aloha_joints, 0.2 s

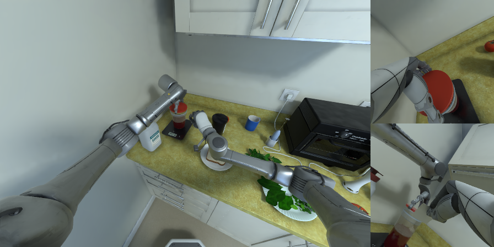R joints 37 39 -61 104 -53 -42 103, 678 -33 223, 79 35 -50, 46 20 87, 0, tips 18 44 133, 19 55 135, 7 48 68, -11 46 60. L joints 64 15 -37 64 33 -73 35, 839 39 189, -1 -7 -100, -98 18 0, 104, tips 8 17 129, 25 -117 132, 6 -119 132, -11 -117 129. Torso joints 859. Base. Head 0 41. Camera 142 -1 655, 75 0 -66, 0 -100 0
[1.116, 0.265, -0.639, 1.123, 0.568, -1.277, 0.615, 1.00, 0.008, 0.017, 0.129, 0.025, -0.117, 0.132, 0.006, -0.119, 0.132, -0.011, -0.117, 0.129, 0.648, 0.687, -1.057, 1.819, -0.931, -0.726, 1.791, 0.00, 0.018, 0.044, 0.133, 0.019, 0.055, 0.135, 0.007, 0.048, 0.068, -0.011, 0.046, 0.060, 0.859, 0.000, 0.000, 0.000, 0.001, 0.721]

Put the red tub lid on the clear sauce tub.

[1.098, 0.263, -0.636, 1.128, 0.564, -1.261, 0.618, 1.00, 0.008, 0.015, 0.129, 0.024, -0.116, 0.132, 0.006, -0.117, 0.133, -0.011, -0.115, 0.130, 0.648, 0.687, -1.057, 1.819, -0.931, -0.726, 1.791, 0.00, 0.018, 0.067, 0.123, 0.024, 0.026, 0.119, 0.007, 0.048, 0.068, -0.011, 0.045, 0.061, 0.859, 0.000, 0.000, 0.000, 0.002, 0.721]
